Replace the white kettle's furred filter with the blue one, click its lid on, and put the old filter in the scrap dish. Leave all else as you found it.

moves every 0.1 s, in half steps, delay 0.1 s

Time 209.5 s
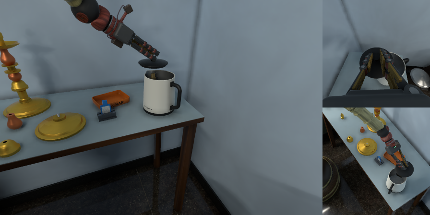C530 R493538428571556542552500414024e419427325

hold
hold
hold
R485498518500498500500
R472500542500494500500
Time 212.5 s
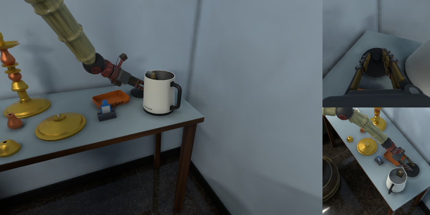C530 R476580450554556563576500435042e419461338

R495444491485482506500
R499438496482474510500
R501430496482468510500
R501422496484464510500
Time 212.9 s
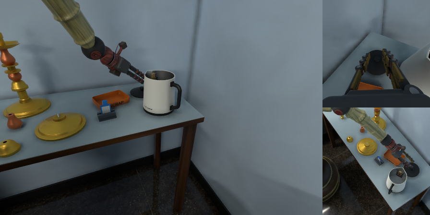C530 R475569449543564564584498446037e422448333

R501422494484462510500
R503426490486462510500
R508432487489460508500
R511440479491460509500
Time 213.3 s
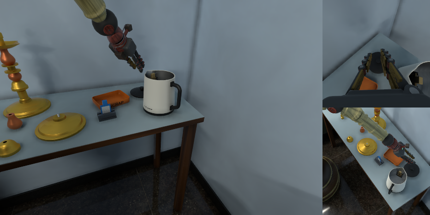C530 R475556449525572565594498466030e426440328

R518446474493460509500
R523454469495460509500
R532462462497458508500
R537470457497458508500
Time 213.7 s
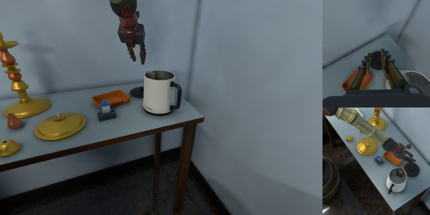C530 R478545444501576564600503496030e436437319

R544478450499460508500
R546484446501460510500
R546488444505462509500
R544490444507464509500
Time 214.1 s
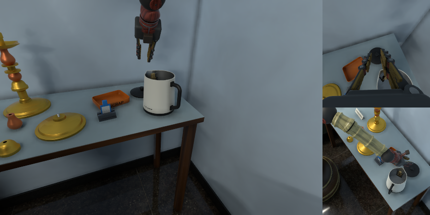C530 R487541435479576561597508523030e447441315

R544490446509468507500
R546490446509470505500
R542496447511468506500
R539500451514464504500
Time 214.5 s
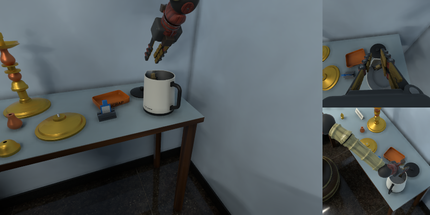C530 R496540424463572559589510545030e458449311

R530506460516464502500
R520508473518466503500
R507510483516470500500
R501510490514474498500
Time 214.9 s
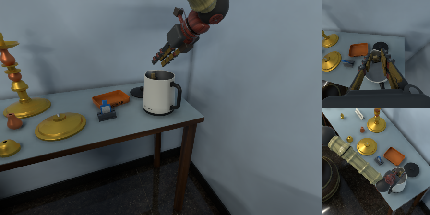C530 R503542417447564555575506566030e467464310

R497506493510482497500
R497502495508490499500
R494498497504496501500
R496496497502498500500
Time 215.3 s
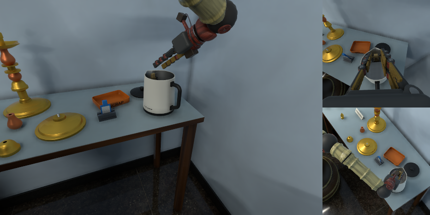C530 R503544416442562553568500574030e469470310

hold
hold
hold
hold
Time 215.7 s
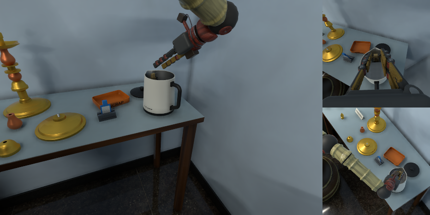C530 R503544416441561553567500574030e469472310

R488510502
R481528507
R474542512
R476540513
R480530509
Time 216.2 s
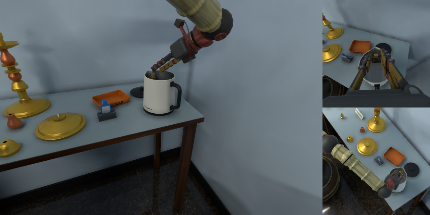C530 R500550419441561553567500574030e468476312

R483522504500500498500
R488514502
R488512500
R492506501500500500500
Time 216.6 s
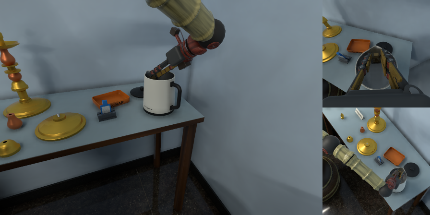C530 R498556420441562553567500575030e467478313

hold
hold
hold
hold
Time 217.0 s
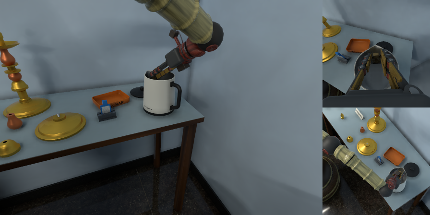C530 R498556420441562552567500575030e467479313

R496496497500500500479
hold
hold
hold
hold
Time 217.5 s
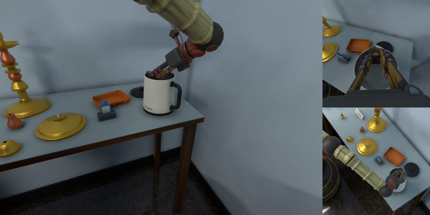C530 R498557421441562552566500575021e467480313

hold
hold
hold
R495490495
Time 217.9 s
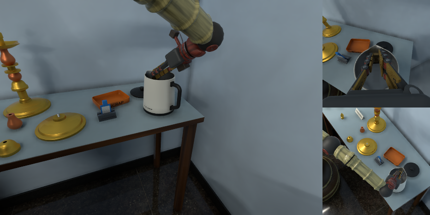C530 R498557421441562552566500575017e467480313

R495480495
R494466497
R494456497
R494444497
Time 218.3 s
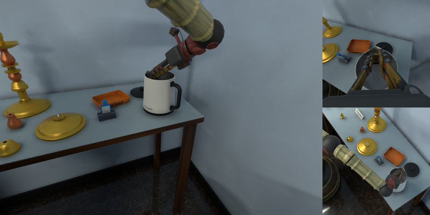C530 R498553420441562553567500575018e467475313

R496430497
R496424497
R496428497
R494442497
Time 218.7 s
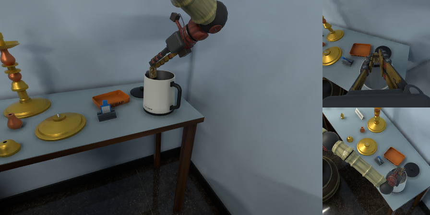C530 R498542421441562553567500575018e466468313

R494456497
R494472497
R496486497
hold
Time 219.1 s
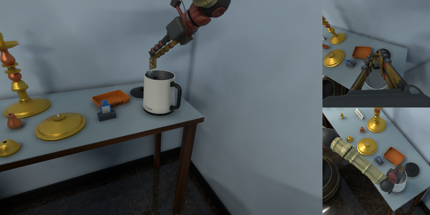C530 R497533420441562552567500575017e466463312

hold
hold
hold
hold
R492496497
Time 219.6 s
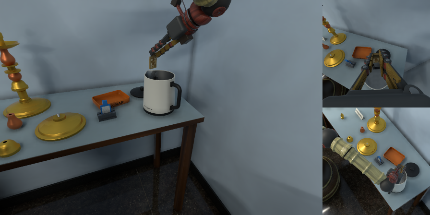C530 R498533420441562552566500575017e466463312

R490494497
hold
hold
hold
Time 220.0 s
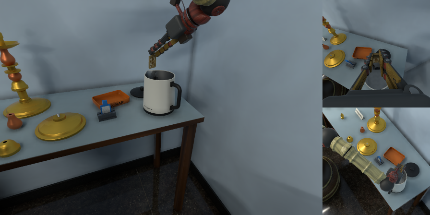C530 R497533420441562552566500575017e465462312

hold
R496496497500502500500
R494488497496506501500
R494476497491514505500
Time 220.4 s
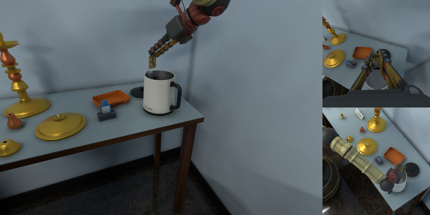C530 R497533420441562553567500574017e465461312

R496462497484522510500
R496456497482528514500
R496458497480532513500
R495464493480532513500
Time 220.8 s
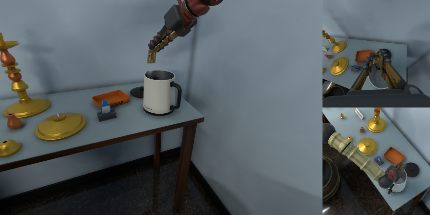C530 R497525420446563556579515559017e462450310

R494472489478532513500
R492480487478532515500
R490490484480534515500
R491500480480534515500
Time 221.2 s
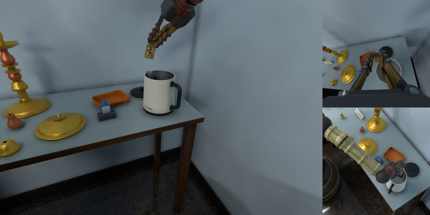C530 R496522418453566558588531536017e459440307

R489510476480532515500
R488518474478532515500
R486524472478532513500
R484528469478532513500
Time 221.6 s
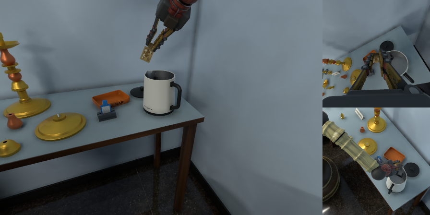C530 R494526414459570558589544510017e455433304

R484528469480532513500
R484528469480532515500
R484530469478532515500
R486528470478532515500
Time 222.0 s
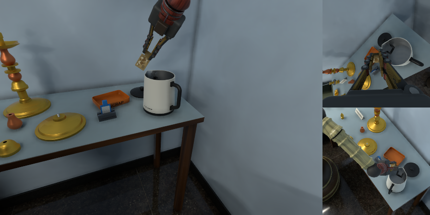C530 R492532408464574557585552487017e453429303

R484530469478532513500
R484528469480532513500
R484530469480532515500
R486528470478534515500
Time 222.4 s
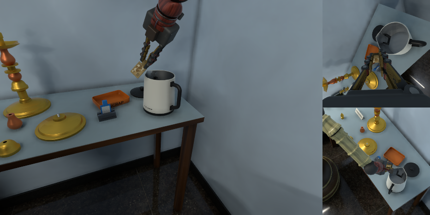C530 R489539402469579553571556458017e451425301

R486528470478532515500
R484528469478532513500
R484530467480532513500
R484530467480532515500
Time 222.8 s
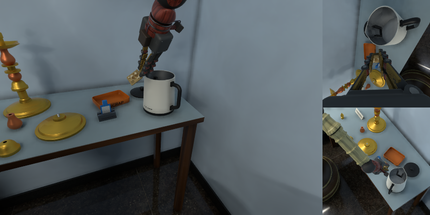C530 R487545397472583548555555437017e449424301

R486530470480532515500
R488530472478532515500
R488532474478532515500
R487532476478534515500
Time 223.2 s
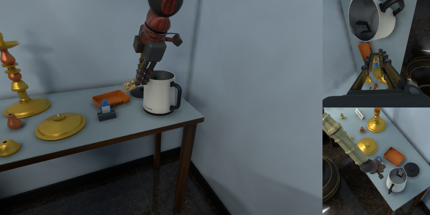C530 R485553390473587541530548418017e449424302

R489534480480534513500
R490534482480532513500
R492536487480532515500
R495538491478532515500
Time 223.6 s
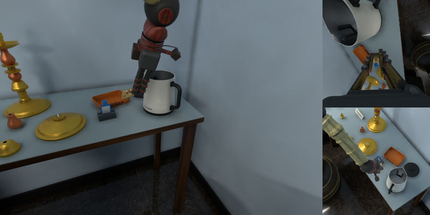C530 R483560387472590535505538407017e450427305

R497540495478532515500
R496540497480532513500
R496540497480534513500
R497542495480534513500
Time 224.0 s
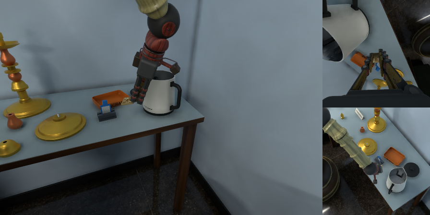C530 R483568387470591528484525404017e452433308

R498540498480532513500
R498540498480530513500
R496538497484528512500
R498534498486524510500
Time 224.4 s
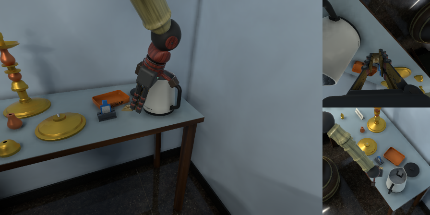C530 R483577386467592522461508408017e455441312

R498532498491516507500
R498532498493510503500
R496530497
R498524500500502500517
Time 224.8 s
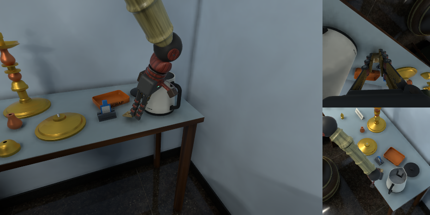C530 R483585386465592520451500413017e457449314

R498512500
hold
R496496497500500500500
hold
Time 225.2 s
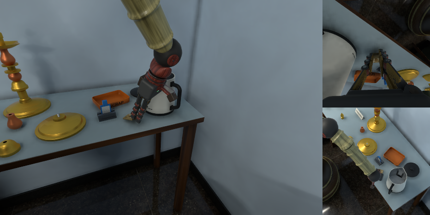C530 R483587386465591520451501413018e457451315

hold
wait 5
R498496500
R500496500
hold
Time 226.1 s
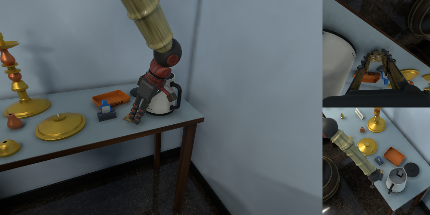C530 R483587386465591520451500413034e457451315

R500496500
hold
hold
hold
R498474498
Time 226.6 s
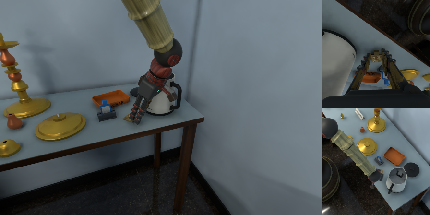C530 R483587387465591520451500413034e457451315

R501454496
R501442496500500498500
R497450495501498496494
R490462501507496493500
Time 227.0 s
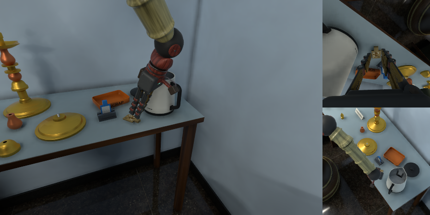C530 R484580386465592520451501413034e456446313

R481474503514496490500
R467482503518494484500
R459482504522492477500
R453482503520490471500
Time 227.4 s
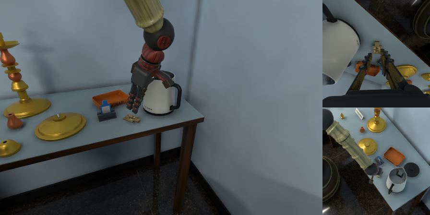C530 R479575387475592530456516412028e450434310

R455482504519488466500
R457482504513486466500
R459484502509486465500
R459486502505486464500
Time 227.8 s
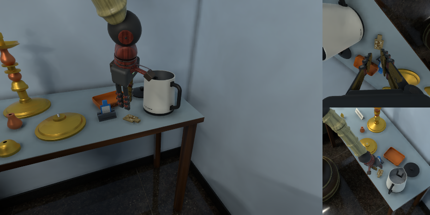C530 R470572388494592538470534411028e438425308

R462486501503486464500
R464486501499484464500
R465486501497484463500
R465486503497484463500
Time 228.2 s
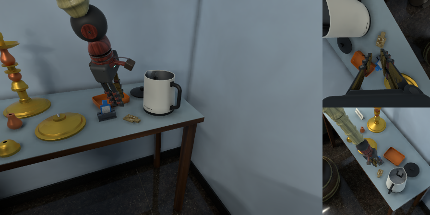C530 R464570388511592539487540409028e429421309

R465486503499484465500
R466490499499484465500
R468490497497484465500
R468488497495484463500
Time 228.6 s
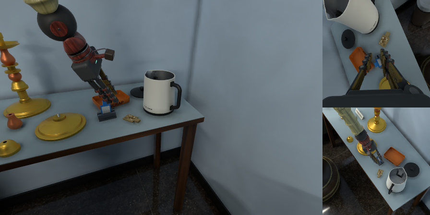C530 R457568390529587540507540408028e421414315

R468486497495484465500
R470488498493484465500
R472486500491484464500
R472488500489486464500
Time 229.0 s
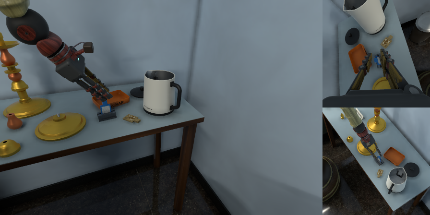C530 R450565390547579540529529409028e408415321

R471486502487488464500
R471488502487490464500
R474488500487490466500
R476488499488492470500
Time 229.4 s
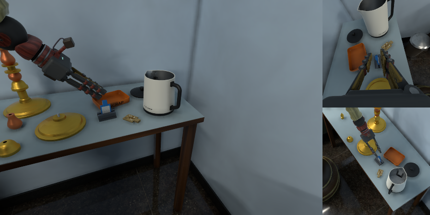C530 R444563391561570538540514410028e400417324

R482490499489494476500
R488492500492496483500
R494494497494498487500
R496494497
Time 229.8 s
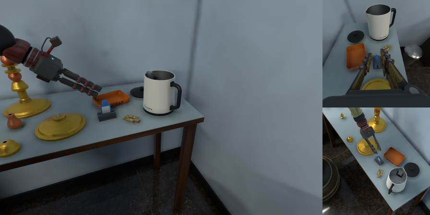C530 R441562391570562536545500411028e391421328

hold
hold
hold
hold
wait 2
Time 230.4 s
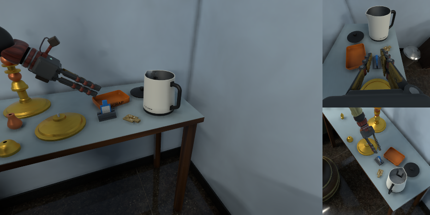C530 R440562391570561536545500411028e391421328

R503498496
R505498497
hold
R503496496
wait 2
R508512501
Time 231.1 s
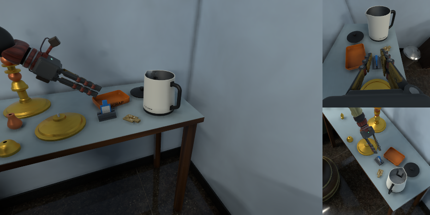C530 R441562391570561536545500411028e391421328

R516528504
R523542507500498500500
R523540507
R518532505
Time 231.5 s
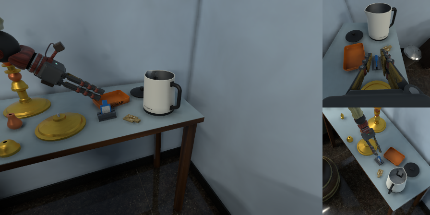C530 R444568392570561536546499411028e394428332

R512522502
R510516501
R508514501
hold
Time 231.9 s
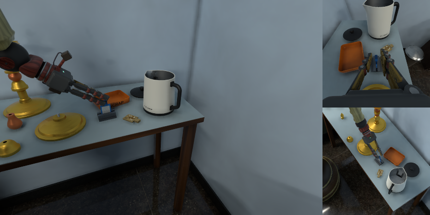C530 R446574393570561536546499411028e396432334

R502500498
R500496498
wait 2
R500496498502500500478
hold
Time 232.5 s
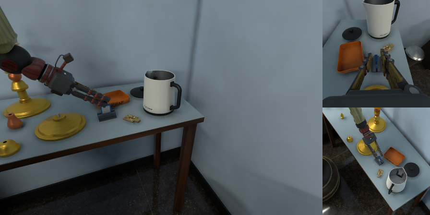C530 R447575394570561536546500411028e396433335

hold
hold
hold
hold
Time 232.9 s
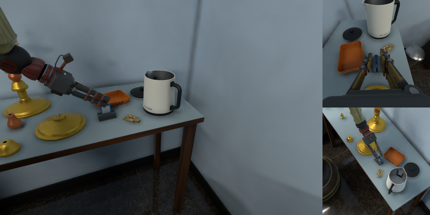C530 R447574394570561537546500411020e396433334

hold
hold
hold
R503498496500500500497
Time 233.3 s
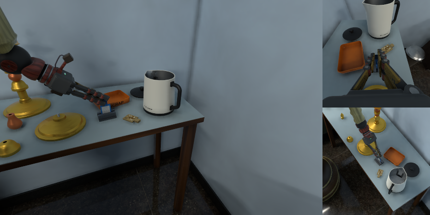C530 R447574394570561537546500411009e396433334

R503486496500500500497
R500466498500500500497
R502448500500498500497
R506444501500498500497
R521440507500496500497
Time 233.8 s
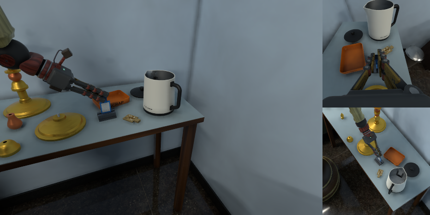C530 R447568394570561537547500412009e396426331

R540432520500492502497
R558422533500488502497
R569414538500488500497
R575412539500488500497
